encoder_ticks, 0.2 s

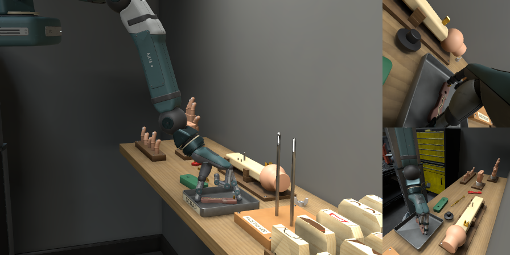R joints 22 92 71 -25 -21, 620 -226 19, 3 -24 -97, 99 -9 5, 67, tips 15 -9 124, 15 101 125, 7 45 63. Torso joints 935. Camera 500 -1537 458, 3 98 -19, 100 -4 0
2300,3098,2857,1759,1808,67,15,-9,124,15,101,125,7,45,63,935

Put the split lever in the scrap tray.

2300,3098,2857,1760,1808,72,15,-14,123,15,105,124,7,43,69,935
